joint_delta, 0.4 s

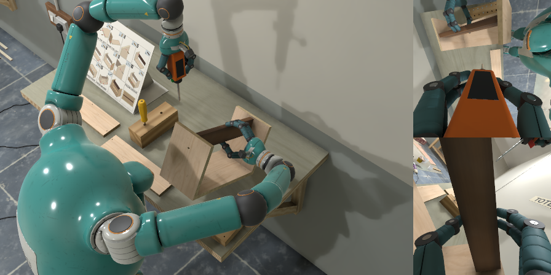R joints 99 43 -115 71 38 71 87, 488 27 261, -26 97 1, 52 13 85, 53, tips 0 -40 146, 12 30 145, -12 32 146. L joints 141 59 -89 84 -47 108 -116, 378 137 499, 1 1 -100, -99 -11 -1, 35, tips 0 26 145, 12 -26 146, -12 -26 146. Torso joints 487. Base. Camera -128 -983 1605, 31 58 -76, 87 -50 -3

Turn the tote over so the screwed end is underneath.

R522486447499548518742486t500545483i500476493m500473492 L496499499499500499498485t500463482i500528490m500530488 T502
